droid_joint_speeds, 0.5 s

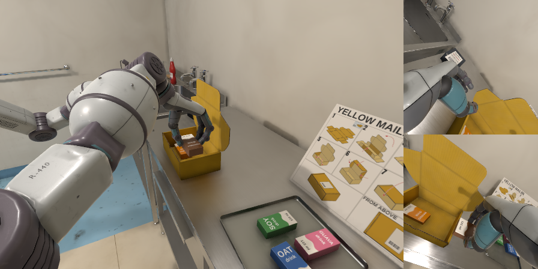R joints 98 42 -68 104 49 -85 60, 800 -143 179, 0 0 -100, 100 -6 0, 42, tips 21 28 153, 30 89 155, 5 92 154. L joints 50 37 -12 107 44 -56 100, 840 240 201, 50 -83 -25, -76 -55 33, 40, tips 21 -28 153, 30 -88 154, 5 -88 155. Torso joints 481. Base. Camera 579 -737 523, 36 81 -46, 91 -41 -2

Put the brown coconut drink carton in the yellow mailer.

[-0.04, -0.35, -0.11, -0.30, -0.16, 0.09, 0.04, 0.77, 0.000, 0.000, 0.000, 0.000, 0.000, 0.000, 0.000, 0.000, 0.000, 0.00, 0.00, 0.00, 0.01, -0.01, 0.00, 0.01, 0.66, 0.000, 0.000, 0.000, 0.000, 0.000, 0.000, 0.000, 0.000, 0.000, 0.000, 0.000, 0.000, 0.000]
